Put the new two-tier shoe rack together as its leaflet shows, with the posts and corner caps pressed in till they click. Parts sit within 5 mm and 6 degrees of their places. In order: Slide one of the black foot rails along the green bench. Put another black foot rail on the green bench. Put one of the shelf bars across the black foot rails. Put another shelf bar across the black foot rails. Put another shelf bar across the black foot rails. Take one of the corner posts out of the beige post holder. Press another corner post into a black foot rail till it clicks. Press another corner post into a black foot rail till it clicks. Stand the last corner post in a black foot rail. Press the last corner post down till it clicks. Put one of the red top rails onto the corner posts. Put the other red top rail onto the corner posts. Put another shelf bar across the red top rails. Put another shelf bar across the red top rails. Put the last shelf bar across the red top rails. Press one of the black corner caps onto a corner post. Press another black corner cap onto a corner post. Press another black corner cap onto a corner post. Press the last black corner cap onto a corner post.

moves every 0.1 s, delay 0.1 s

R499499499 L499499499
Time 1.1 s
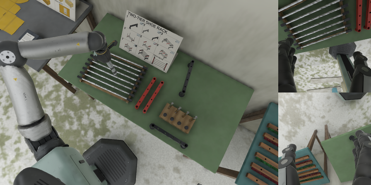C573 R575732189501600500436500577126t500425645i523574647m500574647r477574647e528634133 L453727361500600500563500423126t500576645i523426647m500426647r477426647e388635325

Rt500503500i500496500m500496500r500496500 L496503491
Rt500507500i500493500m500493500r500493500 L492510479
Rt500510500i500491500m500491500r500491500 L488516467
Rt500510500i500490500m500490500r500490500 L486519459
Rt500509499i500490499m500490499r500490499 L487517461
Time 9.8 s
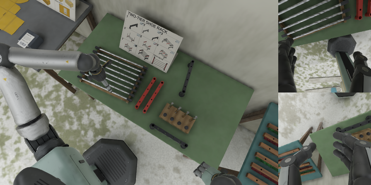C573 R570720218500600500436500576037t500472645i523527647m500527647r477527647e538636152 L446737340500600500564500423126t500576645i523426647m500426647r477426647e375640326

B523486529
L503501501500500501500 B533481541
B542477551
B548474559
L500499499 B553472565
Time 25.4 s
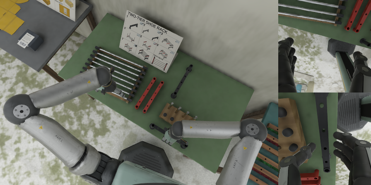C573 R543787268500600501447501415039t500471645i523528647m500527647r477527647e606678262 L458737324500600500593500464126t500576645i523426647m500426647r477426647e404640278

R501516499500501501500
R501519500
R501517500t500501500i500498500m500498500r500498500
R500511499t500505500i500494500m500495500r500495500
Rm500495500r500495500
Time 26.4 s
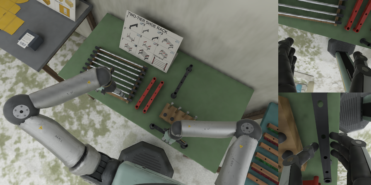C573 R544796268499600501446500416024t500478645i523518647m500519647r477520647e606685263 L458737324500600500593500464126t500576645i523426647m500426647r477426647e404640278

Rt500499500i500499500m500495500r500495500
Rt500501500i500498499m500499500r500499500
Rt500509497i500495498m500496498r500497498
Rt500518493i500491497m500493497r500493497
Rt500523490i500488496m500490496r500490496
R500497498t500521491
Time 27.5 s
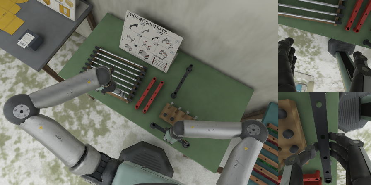C573 R545786269499600501445500417016t500481644i523515647m500516647r477516646e609677261 L458737324500600500593500464126t500576645i523426647m500426647r477426647e404640278

R524453507500509500500e524468474
R525451507500510500500e523469471
R525451507500510500500e519471470
R524451507499509500500
R525455508499509500500e512471469
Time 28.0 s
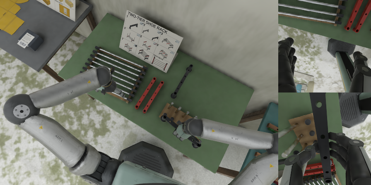C573 R558760272499600502431501427016t500481644i523515647m500516647r477516646e621659246 L458737324500600500593500464126t500576645i523426647m500426647r477426647e404640278

R533466511500512500500e511474469
R539482512500515500500e513489475
R545492514500517500500
R548498516500518500500
R548504516500518499500
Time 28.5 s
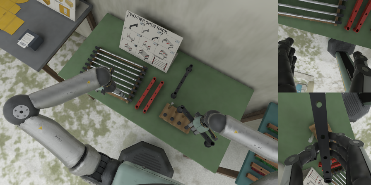C573 R576745279499600501416500446016t500481644i523515647m500516647r477516646e629651230 L458737324500600500593500464126t500576645i523426647m500426647r477426647e404640278

R547509514500517499500
R545515514500517499500
R545522514500517499500e508515498
R544526514500517499500e507515500
R544526514501517499500e506517502
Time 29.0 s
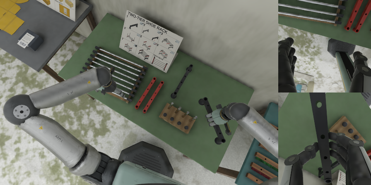C573 R602752287499600500403499477016t500481644i523515647m500516647r477516646e636658225 L458737324500600500593500464126t500576645i523426647m500426647r477426647e404640278

R544526514501517500500e507521503
R544526514501517500500e505523506
R545526514501517499500
R543525514501516499500
R544525514500517499500
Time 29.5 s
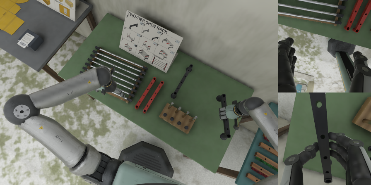C573 R629768296499600501401499512016t500481644i523515647m500516647r477516646e640671227 L459737324500600500593500464126t500576645i523426647m500426647r477426647e404640278

R543525514500517499500
R543525515501517499500
R543525515501517499500
R541524514501516500500
R536523513501513500500e482534527
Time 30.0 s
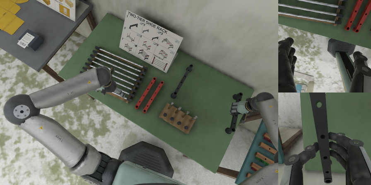C573 R651781303500600500409499541016t500481644i523515647m500516647r477516646e637681235 L459737324500600500593500464126t500576645i523426647m500426647r477426647e404640278

R524522509501509499500e483532522
R511521504501505499500
R502511501
hold
R499498499
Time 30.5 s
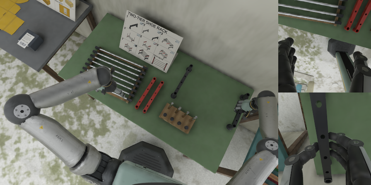C573 R663793307499600501416499554016t500481644i523515647m500516647r477516646e631693244 L459737324500600500593500464126t500576645i523426647m500426647r477426647e404640278

hold
hold
R499501499500501500500
R499502498
R499502498501501501500
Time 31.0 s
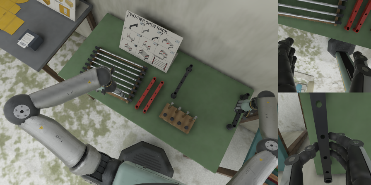C573 R663793308500600501416499554016t500481644i523515647m500516647r477516646e630694244 L459737324500600500593500464126t500576645i523426647m500426647r477426647e404640278

R499502498
R499503498501501501500
R499503498
R499503498
R499503499
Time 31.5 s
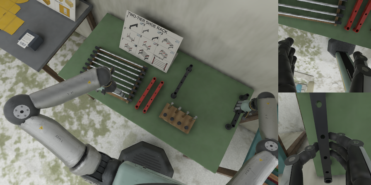C573 R663795307498600503417497555016t500481644i523515647m500516647r477516646e631695244 L459737324500600500593500464126t500576645i523426647m500426647r477426647e404640278

R499504499
R499503498
R499498498
hold
hold
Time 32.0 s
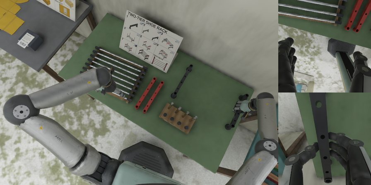C573 R663796307498600503417497555016t500481644i523515646m500515646r477516646e631696244 L458737324500600500593500464126t500576645i523426647m500426647r477426647e404640278

hold
hold
hold
R500499498t500510496i500494498m500494498r500494498
Rt500499500i500499500m500499500r500499500
Ri500501500m500501500r500501500
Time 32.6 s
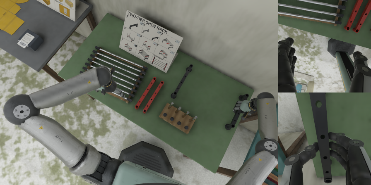C573 R663796307498600503417497555017t500481644i523515647m500516647r477516646e631696244 L459737324500600500593500464126t500576645i523426647m500426647r477426647e404640278

hold
Rt500500499i500501500m500501500r500501500
Rt500499500i500501500m500501500r500501500
Rt500496500i500505500m500505500r500505500
R499499499t500491500i500510500m500509500r500509500
Rm500509500
Rt500495500i500506500r500506500
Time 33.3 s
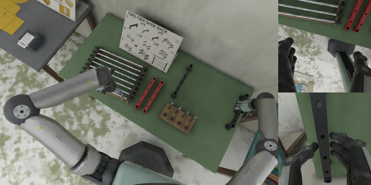C573 R663796307498600503417497555028t500476645i523521647m500521647r477522647e631696244 L459737324500600500593500464126t500576645i523426647m500426647r477426647e404640278

hold
hold
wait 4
R498499498
hold
hold
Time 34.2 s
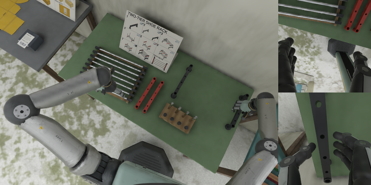C573 R663796307498600503417497555039t500471645i523527647m500527647r477528647e631696244 L459737324500600500593500464126t500576645i523426647m500426647r477426647e404640278

hold
R499497499 L500497499
R499490499e496494505 L500490499e502491502
R499481498e496485504 L500482499e502482502
R499476498e497480504 L499477498e502477502
R499476497e497480504 L499476498e503477502
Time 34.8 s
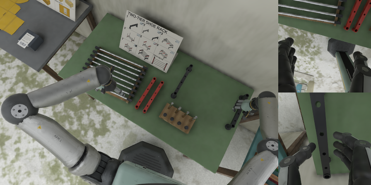C573 R663792308498600503417497555039t500471645i523527647m500527647r477528647e631692244 L459733324500600500593500464126t500576645i523426647m500426647r477426647e404636278

R499480498e496483505 L500480499e503479503
R499488499e495490505 L500488499e503486504
R499496499e497498504
Re498503503
hold
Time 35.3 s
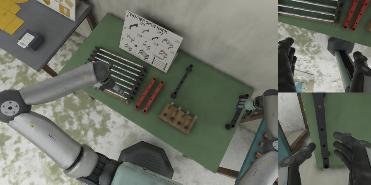C573 R662784307498600503417497555039t500471645i523527647m500527647r477528647e631684244 L459725324500600500593500464126t500576645i523426647m500426647r477426647e404627278

hold
hold
R494498499500505500500t500503500i500496500m500496500r500497500
R489498500500511500500t500504500i500494500m500494500r500495500
R484498501500515500500t500504500r500495500
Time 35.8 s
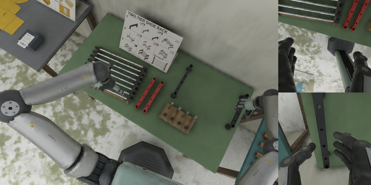C573 R661784308498600503420497560036t500472645i523525647m500525647r477526647e631684243 L459725324500600500593500464126t500576645i523426647m500426647r477426647e404628278

R481498502499518500500t500504500i500495500m500495500r500495500
R480497502499519501500t500504501r500496500
R480497502500518501500t500500501i500499500m500499500r500499500
R481498501500518500500t500505499i500497499m500496499r500497499
R480498502500519500500t500502500i500500499m500499500r500499500
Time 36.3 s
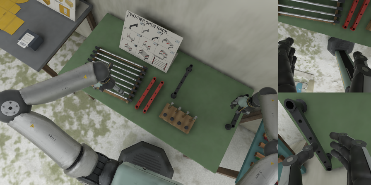C573 R652783310498600502441497581026t500476645i523520647m500520647r477521647e632684242 L459725324500600500593500464126t500576645i523426647m500426647r477426647e404628278

R481497502499519500500t500502500e495500504
R481497502499519500500i500501500m500501500e495499506
R480497503500519500500
R481498502500518500500
R481497502500518500500
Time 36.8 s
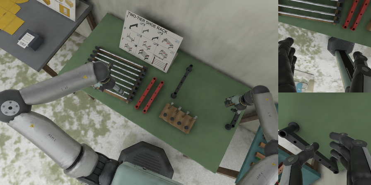C573 R641782312499600502477498597023t500478645i523519646m500519647r477520647e632684242 L459725324500600500593500464126t500576645i523426647m500426647r477426647e404627278

R480498503500518501500e495501507
R481499502499519501500e493499509
R481499502499519500500e493501508
R481499502500519499500e494500507
R481500502500518500500e493497507
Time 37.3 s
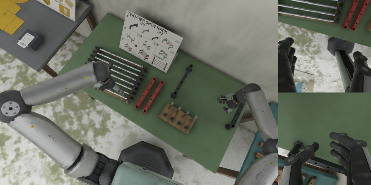C573 R632781314499600501508499600023t500478645i523519646m500519647r477520647e631684244 L459725324500600500593500464126t500576645i523426647m500426647r477426647e404628278

R481500502500518500500e493500508
R481500503500518500500e492502507
R481500503500519500500e491498508
R481500503500519500500e491499510
R481501502500518500500e492503509
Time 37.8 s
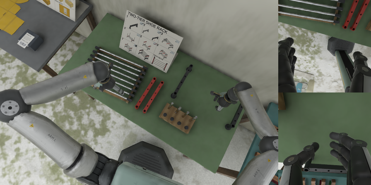C573 R620782316499600501546500589023t500478645i523519646m500519647r477520647e627683248 L459725324500600500593500464126t500576645i523426647m500426647r477426647e404627278

R482500502500519500500e492505508
R482499502500519500500e492506507
R483500501500517500500
R486501501500513500500
R490500501500509500500
